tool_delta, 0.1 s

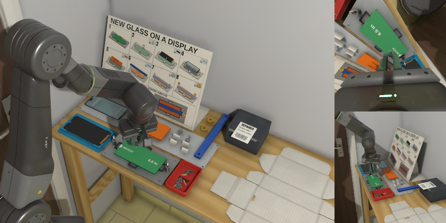R -79 979 875, -11 97 22, -91 -1 -41, 14. Camera 1051, 2 69 72, 100 -2 0

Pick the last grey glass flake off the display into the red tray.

R544471489500501500497
